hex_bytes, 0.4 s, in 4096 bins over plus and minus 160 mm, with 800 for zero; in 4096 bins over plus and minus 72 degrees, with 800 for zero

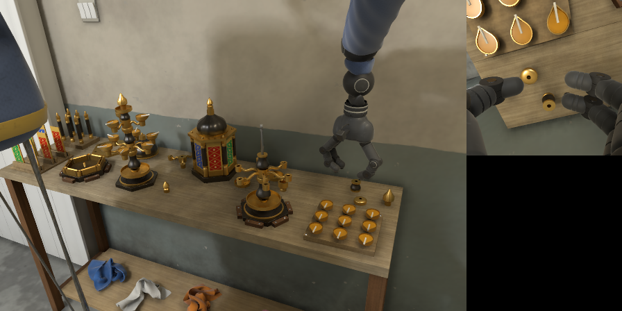R 299 539 957, -1 100 1, -71 -1 70, 48, tips 0 -37 165, 15 33 160, -15 33 160. Camera 643, -3 44 90, 100 6 0

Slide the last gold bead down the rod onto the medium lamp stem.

6E36B5A4281D80083BB2B80081F7D28008007F780080C801
